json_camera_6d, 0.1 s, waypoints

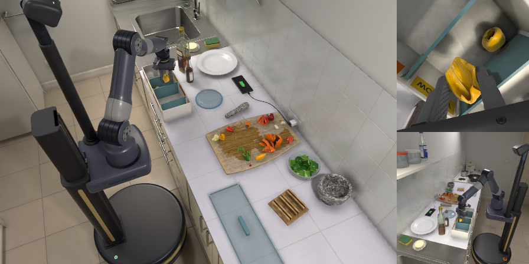R -177 -305 1732, 5 64 77, -99 -7 12, 36. Base. Camera 1226, -4 -64 -77
{"arm": {"position": [-0.177, -0.305, 1.732], "rotation": [-0.133, 0.769, -0.626, -0.990, -0.074, 0.120], "gripper": 0.036}, "base": [0.000, 0.000, 0.000]}

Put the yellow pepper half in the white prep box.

{"arm": {"position": [-0.174, -0.268, 1.784], "rotation": [-0.135, 0.771, -0.622, -0.990, -0.076, 0.120], "gripper": 0.033}, "base": [0.000, 0.000, 0.000]}
